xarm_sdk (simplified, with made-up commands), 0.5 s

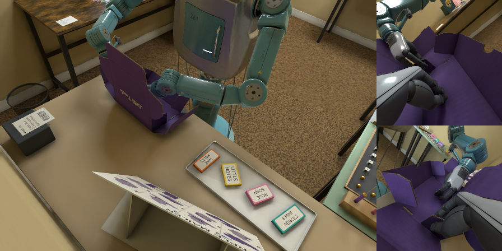R 450 -134 47, 0 0 -100, 4 100 0, 0, tips 16 40 124, 21 53 125, 4 53 125. L 427 -7 16, 0 -1 -100, -17 99 -1, 0, tips 13 -46 123, 22 -47 124, 4 -49 124. Base. Camera 924 573 790, -52 -39 -76, -66 74 8
right.set_servo_cartesian([450.4, -133.7, 47.3, -180.0, 0.2, 177.6])
right.set_gripper_position(0)
right.move_thumb(15.8, 39.7, 124.3)
right.move_index(21.4, 52.9, 125.1)
right.move_middle(3.7, 53.2, 125.4)
left.set_servo_cartesian([426.8, -6.9, 16.1, -179.2, -0.1, -170.4])
left.set_gripper_position(0)
left.move_thumb(12.9, -46.0, 122.6)
left.move_index(21.7, -47.3, 124.3)
left.move_middle(3.6, -48.9, 123.9)
base.move(0.0, 0.0, 0.0)

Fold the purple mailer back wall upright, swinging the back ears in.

right.set_servo_cartesian([450.0, -135.1, 43.0, -179.8, -0.3, 177.3])
right.move_thumb(17.4, 52.1, 120.1)
right.move_index(20.7, 47.0, 122.8)
right.move_middle(4.4, 47.1, 123.0)
left.set_servo_cartesian([427.9, -2.4, 44.0, -180.2, -0.2, -170.4])
left.move_thumb(18.8, -69.7, 110.6)
left.move_index(19.5, -31.6, 116.0)
left.move_middle(4.6, -42.1, 119.7)
base.move(-0.1, 0.1, 0.0)
